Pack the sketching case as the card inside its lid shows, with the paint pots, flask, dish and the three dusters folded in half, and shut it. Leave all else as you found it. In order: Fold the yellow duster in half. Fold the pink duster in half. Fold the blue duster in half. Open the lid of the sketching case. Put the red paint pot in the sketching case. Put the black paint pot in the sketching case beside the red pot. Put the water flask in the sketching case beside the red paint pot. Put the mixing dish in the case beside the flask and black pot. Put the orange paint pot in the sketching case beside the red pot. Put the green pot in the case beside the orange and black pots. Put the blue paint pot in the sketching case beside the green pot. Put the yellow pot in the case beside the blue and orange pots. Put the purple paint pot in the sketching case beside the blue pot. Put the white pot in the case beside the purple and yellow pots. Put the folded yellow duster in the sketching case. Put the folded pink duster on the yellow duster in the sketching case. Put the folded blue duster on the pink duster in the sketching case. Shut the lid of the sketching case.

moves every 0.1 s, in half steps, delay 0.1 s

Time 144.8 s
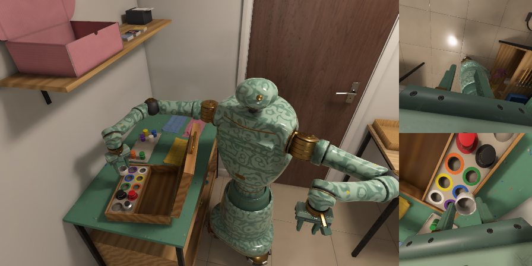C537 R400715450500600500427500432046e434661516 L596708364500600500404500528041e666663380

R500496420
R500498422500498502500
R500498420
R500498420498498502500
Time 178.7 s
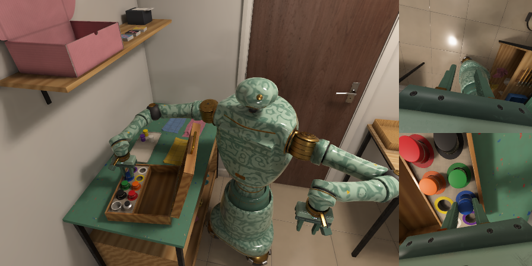C537 R404728454499600500401499512031e435672520 L596708364500600500404500528041e666662380

R500508500
R500506500
R500498500
hold
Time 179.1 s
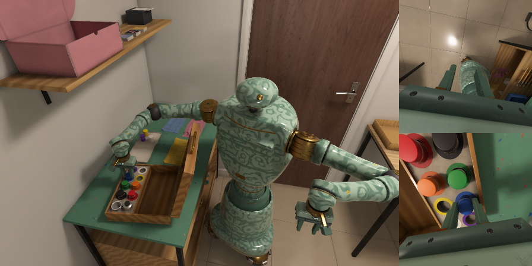C537 R404730454499600500401499512031e435672520 L596708364500600500404500528041e666662380

hold
hold
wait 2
R500500502500500500510
hold
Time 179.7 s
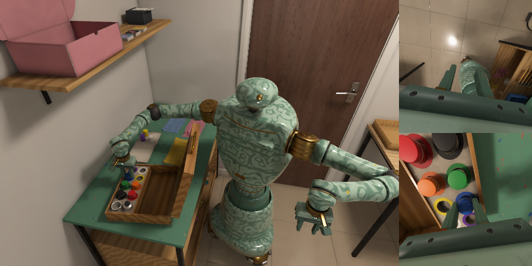C537 R404729454499600500401500512031e435672520 L596708364500600500404500528041e666662380

hold
hold
R502496500
R502494500
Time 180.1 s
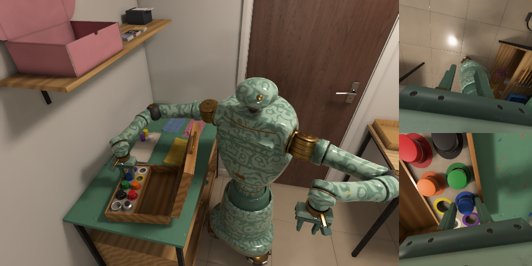C537 R404730454500600500401500512041e435672520 L596708364500600500404500528041e666662380

R500484500
R500468502
R501460512
R502462530
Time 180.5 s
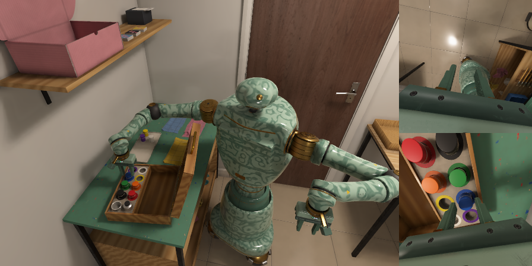C537 R404725454499600500401499512041e435671520 L596708364500600500404500528041e666662380

R502472550
R501486568
R502496580
R500500582
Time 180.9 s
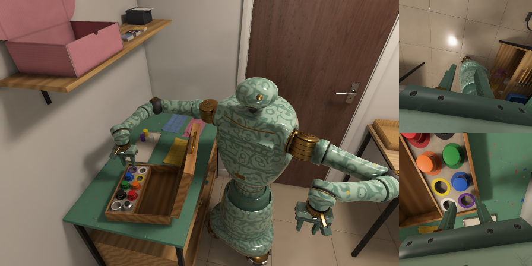C537 R404720466499600500401499512041e437668529 L596708364500600500404500528041e666662380

R500500582502500498500
R502500582
R502500582
R500500584
